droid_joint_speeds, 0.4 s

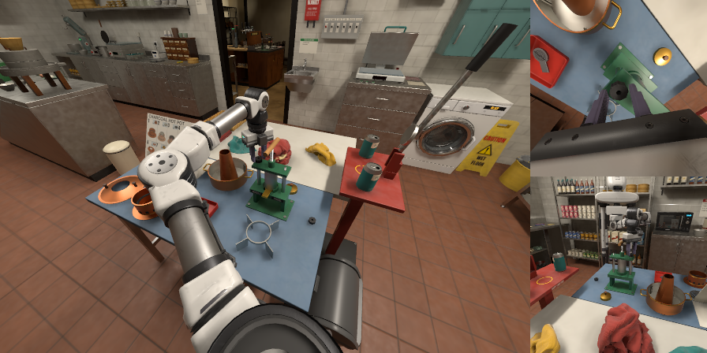R joints -48 103 86 73 79 97 -64, 837 109 266, 1 -1 -100, 61 -79 1, 37. Torso joints 596. Base. Head 7 41. Camera 254 10 676, 75 9 -66, 12 -99 0

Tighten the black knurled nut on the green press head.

[-0.01, 0.09, 0.11, 0.01, -0.11, -0.09, -1.91, 0.85, 0.000, 0.000, 0.000, 0.000, 0.00, 0.00]
